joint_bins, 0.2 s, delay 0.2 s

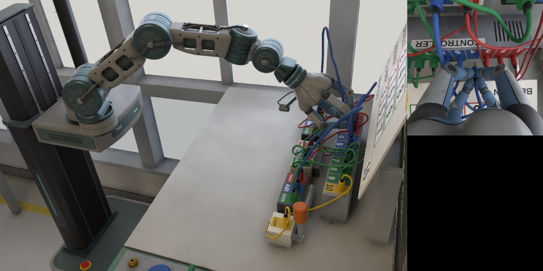R joints 40 -56 49 61 12 19 -37, 875 21 1002, 78 2 -63, 45 69 57, 6, tips 0 -15 155, 16 0 156, 0 10 153, -10 0 153. Torso joints 579. Base. Camera 938 -900 1634, -37 72 -59, 92 38 -12

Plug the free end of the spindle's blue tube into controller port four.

128 128 128 128 128 128 128 0 128 128 128 128 128 128 128 128 128 128 128 128 128 128 128 128
